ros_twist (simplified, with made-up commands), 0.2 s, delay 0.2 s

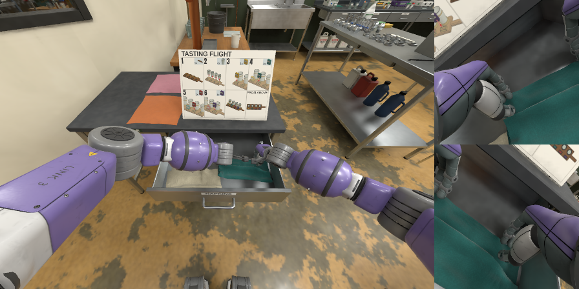R 540 -193 748, 1 0 -100, 100 0 1, 13, tips 15 32 124, 21 59 125, 4 61 125, -12 59 122. L 551 -35 749, 2 0 -100, -100 0 -2, 13, tips 15 -33 125, 21 -60 126, 4 -61 125, -13 -62 122. Base. Head 0 50. Camera 156 0 1330, 64 0 -77, 0 -100 0

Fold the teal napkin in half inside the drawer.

right_twist: {linear: {x: 0.001, y: 0.000, z: -0.025}, angular: {x: 0.00, y: 0.03, z: 0.00}}
right_gripper: {position: 0.012}
right_thumb: {thumb_x: -0.002, thumb_y: -0.020, thumb_z: 0.007}
right_index: {index_x: 0.002, index_y: 0.018, index_z: 0.004}
right_middle: {middle_x: 0.000, middle_y: 0.005, middle_z: 0.005}
right_ring: {ring_x: 0.000, ring_y: 0.016, ring_z: 0.000}
left_twist: {linear: {x: 0.011, y: 0.004, z: -0.020}, angular: {x: 0.00, y: 0.04, z: 0.00}}
left_gripper: {position: 0.013}
left_thumb: {thumb_x: 0.000, thumb_y: 0.000, thumb_z: 0.000}
left_index: {index_x: 0.000, index_y: 0.000, index_z: 0.000}
left_middle: {middle_x: 0.000, middle_y: 0.000, middle_z: 0.000}
left_ring: {ring_x: 0.000, ring_y: 0.000, ring_z: 0.000}
cmd_vel: {linear: {x: 0.000, y: 0.000}, angular: {z: 0.00}}
head: {pan: 0.00, tilt: 0.00}
